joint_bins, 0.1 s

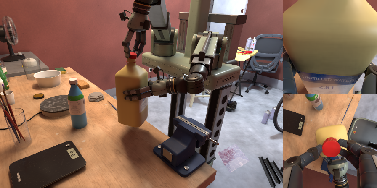R joints -39 112 257 -14 -112 -167, 570 180 360, 13 -19 -97, -94 -35 -6, 30, tips 0 -22 145, 12 25 146, -12 25 146. L joints 29 81 40 75 -87 -8, 564 189 212, 48 -84 -26, -87 -50 0, 105, tips 0 62 146, 12 -60 147, -12 -60 147. Torso joints 715. Camera 982 762 529, -56 -71 -43, -79 62 1

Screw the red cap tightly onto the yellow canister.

132 128 128 138 128 128 31 128 128 128 128 128 128 128 128 128 128 128 128 128 128 128 182 128 128 128 128 128 128 128 128 128 128
